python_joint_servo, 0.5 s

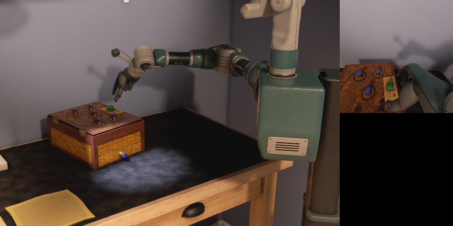R joints 90 65 -86 91 -131 74 -74, 654 -411 215, 41 16 -90, 38 -92 1, 50, tips 16 3 124, 15 91 125, 6 43 74, -10 40 66, -22 39 60. Torso joints 743. Camera 148 1267 759, 16 -93 -34, -99 -17 0
arm.servo_j([1.568, 1.137, -1.497, 1.581, -2.285, 1.300, -1.289])
arm.gripper.move(0.050)
arm.move_thumb(0.016, 0.003, 0.124)
arm.move_index(0.015, 0.091, 0.125)
arm.move_middle(0.006, 0.043, 0.074)
arm.move_ring(-0.010, 0.040, 0.066)
arm.move_little(-0.022, 0.039, 0.060)
torso.move(0.743)

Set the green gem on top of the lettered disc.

arm.servo_j([1.621, 1.242, -1.451, 1.827, -2.249, 1.461, -1.240])
arm.gripper.move(0.052)
arm.move_thumb(0.016, 0.002, 0.124)
arm.move_index(0.015, 0.093, 0.125)
arm.move_ring(-0.010, 0.040, 0.065)
